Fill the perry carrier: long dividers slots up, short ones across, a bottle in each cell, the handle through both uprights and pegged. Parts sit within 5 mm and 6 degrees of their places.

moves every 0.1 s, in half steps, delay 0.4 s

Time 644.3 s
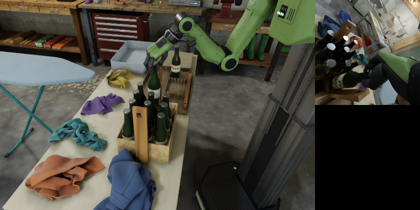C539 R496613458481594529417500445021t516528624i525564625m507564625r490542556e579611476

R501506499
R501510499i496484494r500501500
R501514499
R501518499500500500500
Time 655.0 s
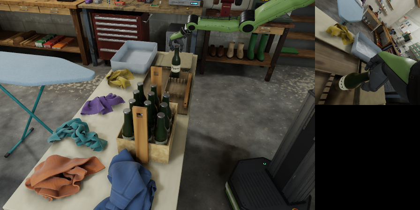C539 R531641572514597520417500556036t515521624i524572626m506572626r490540566e616586531

Rt500501499i500498499m500499499
Rt501513497i499493498m500495498r500500499
Rt502525492i498489496m499490495r500500497
Rt503532488i498484494m499485493
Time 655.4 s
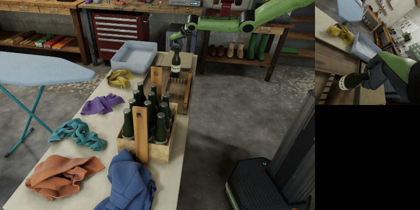C539 R531641572514597520417500556025t515526625i524566626m506565626r490540566e616586531

Ri498484494r500500497
Ri498483494r500500497
hold
Rr500500497
hold
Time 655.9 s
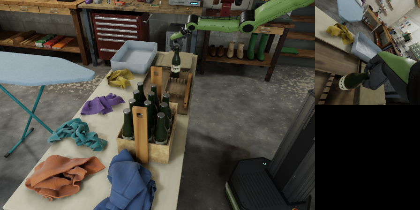C539 R531641572514597520417500556021t515528624i524565626m506563625r490540563e616586531

Rr500501497
R500498497
R500490497
R499478499500502500500i496483494r500501499
R497462497500504500500
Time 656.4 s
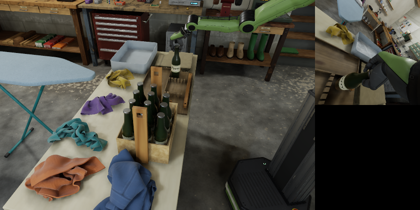C539 R531641572514597520417500556021t515528624i525564625m506563625r490540559e616586531

R495452488500504500500
R491454468499498499500r500501499
R487466448498490496500
R479476427497482495500
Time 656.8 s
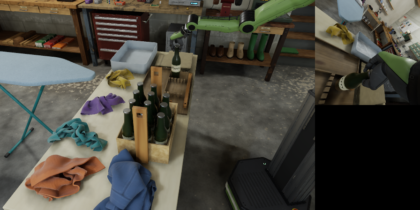C539 R531640572514597520418500557021t515528624i525564625m506563625r490541557e617586531

R475482414495476493500
R473482404495474493500
R476480401497472495500
R477476399496472496500
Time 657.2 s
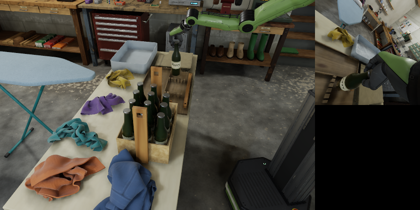C539 R529632566515597519417502555021t515528624i524564625m506563625r490543556e616586530

R477474399496472496500
R477474399496472496500
R480474399496472496500
R482474398496472499500
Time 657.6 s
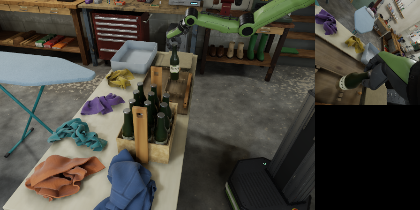C539 R525630547516597520408507539021t515528624i524564625m506563625r490543556e613588523

R484472397496472499500
R484470397497470500500
R487470397497470500500
R489470399497470500500
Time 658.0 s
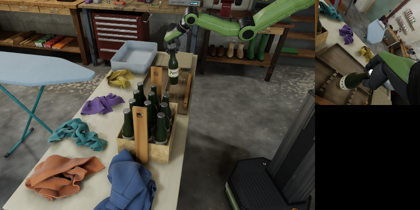C539 R520625527514597521403510520021t515528624i524564625m506563625r490543556e609589513

R490470397497470503500
R491472396497470503500
R493474397497470503500
R493474397499468504500
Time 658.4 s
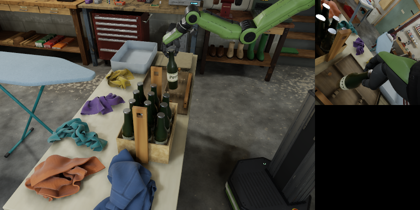C539 R518620506510597521401511498021t515528624i524564625m506563625r490543556e607589502

R493478397499468507500
R493484405499470507500
R496490418500474508500
R495494434500478508500
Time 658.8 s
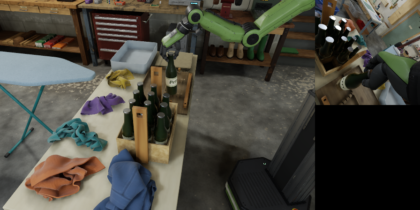C539 R515615485504598521403509476021t515528624i524564625m506563625r490543556e605589491

R497500446500482506500
R499502459500486506500
R501502469500490506500
R502500477500492503500
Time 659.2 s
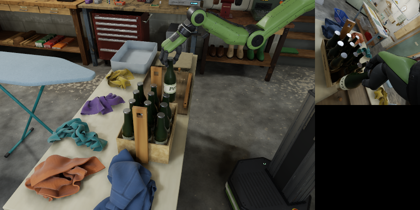C539 R514612466494598521410504456021t515528624i524564625m506563625r490543556e605587481

R502496486
Rt504530488i497482494m500487495
R501496499
hold
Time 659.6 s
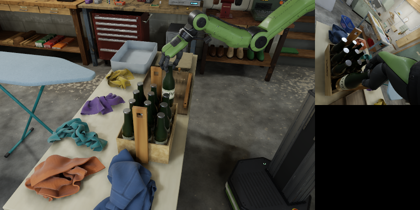C539 R513613457488597520416500446021t515528624i524564625m506563625r490543556e606588476

hold
hold
hold
hold
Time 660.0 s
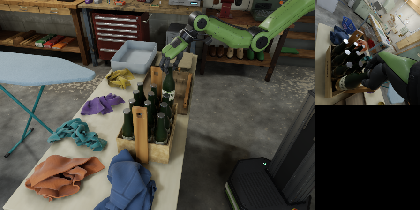C539 R513613455487597520417500445021t516528624i524565626m507563625r490543556e606587475

R503494500
hold
hold
hold
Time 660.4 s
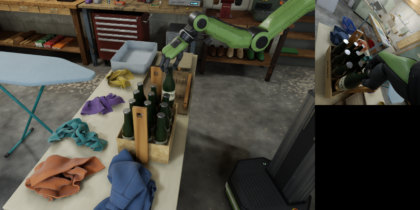C539 R513613455487597520417500445021t516528624i524565626m507563625r490543556e606587475

R503502500
R503506500501498501500
R503510500
R503510500
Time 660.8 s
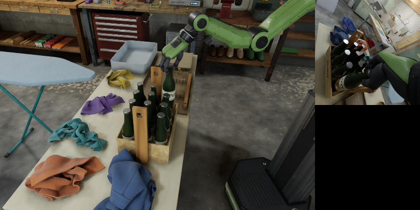C539 R513613455487597520417500445021t516528624i524565626m507563625r490543556e606587475

R503514500
R501516501
R501522501
R500528500499502501500
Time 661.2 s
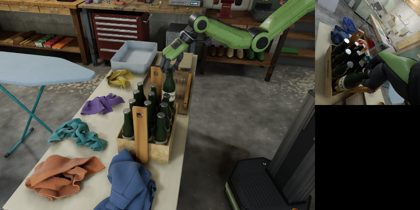C539 R513615455486597521417500444021t516528624i524565626m507563625r490543556e607588475

R501542499
R500552500
R500558500
R500558500
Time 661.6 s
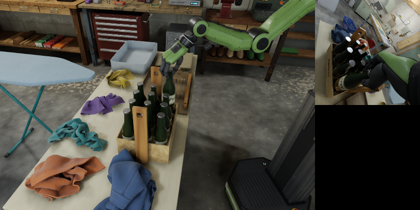C539 R513620455486597521417500444021t516528624i524565626m507563625r490543556e607589475

R503548500500500500500
R503536500
R501524499
R501516499
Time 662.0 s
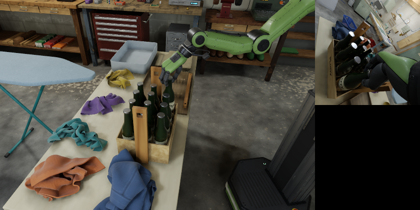C539 R513631455486597520416500445021t516528624i524565626m507563625r490543556e609591476

R500508500
R500504500
hold
hold
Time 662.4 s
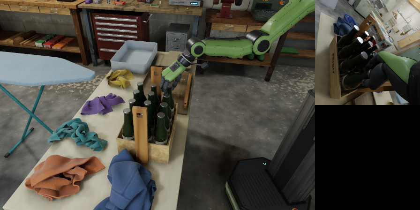C539 R513640455487597521416500445021t516528624i524565626m507563625r490543556e609591476

R503502500t502523492i498486495m499489495
Rt501508498i499495499m500496499
Rt500499500i500501500m500501500
Rt500498500i500503500m500502500
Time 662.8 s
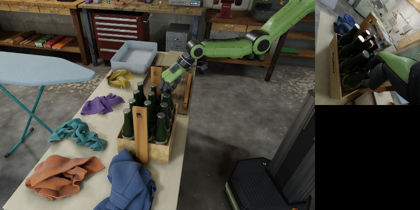C539 R513642455486597521416500445021t516528624i524565626m507563625r490543556e609591476

Rt500498500i500504500m500504500
Rt500497500i500504500m500504500
Rt500495500i500505500m500507500r500498504
Rt500496500m500505500r500497506
R500500500t500499500r500498508
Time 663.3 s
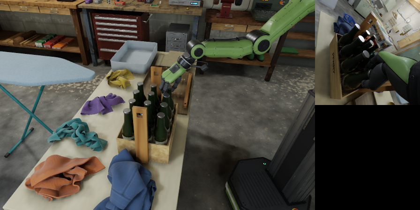C539 R513642455486597521416500445025t515525624i524566626m507565626r490543556e609591476

hold
R500498500t500498500i500503500m499503500r500500504
R500488500
R500478500
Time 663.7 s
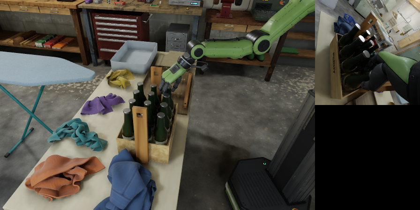C539 R513642455486597521416500445036t515521624i524572626m507572626r490541559e609591476

R500466500499502499500
R500458503
R505454512497506503500
R513456525496510504500t500501500i500498500m500499500
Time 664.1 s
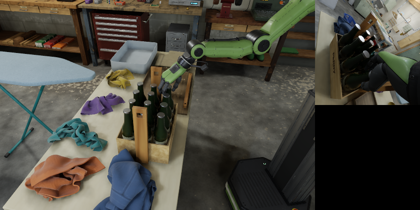C539 R513641455486597521416500445040t515520624i524574626m506575626r490540565e609591476

R525472547495518503500t500506499i499496499m500497499r500500499
R536492565493524505500t500501500i500498500m500499500r500500501
R542522576493526502500m500499500
R543542578496526499500i500501500r500500501
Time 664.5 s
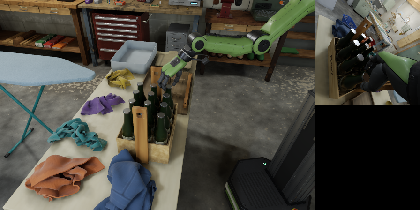C539 R513633456486597520415499447041t515519624i524575626m506575626r490540566e610592476

R538554580498524496500
R534560579498522496500
R531562576500522497500
R531564576500522497500
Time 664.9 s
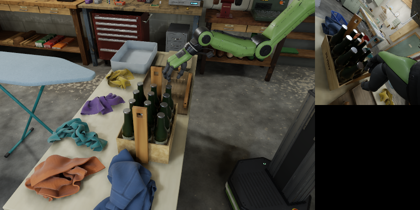C539 R520631468486598517408494461037t515521624i524573626m506574625r490540566e618600483

R530564578500522497500
R531564579500522497500
R533562578500522497500
R534560576500520497500
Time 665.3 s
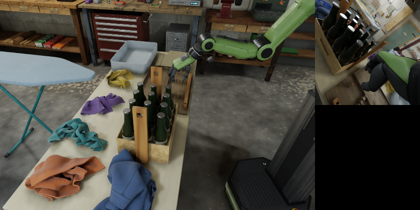C539 R527643484492598518403496477038t515520624i524573625m506573625r490540566e626606493

R534560576500520497500
R535560577500520497500
R537558579499520499500
R538556577500520500500
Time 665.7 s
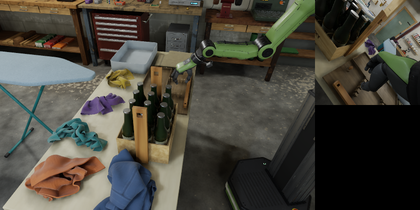C539 R534657500497598518400498493038t515520624i524573625m506573625r490540566e632608503

R535548569500516500500
R531540558500514500500
R524528543500512500500
R519520533500508500500
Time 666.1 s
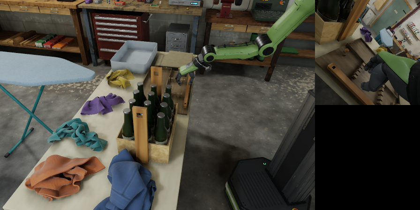C539 R541669516501598517400500507038t515520624i524573625m506573625r490540566e637609511

R511514521500504500500
R506508514500504500500
hold
hold
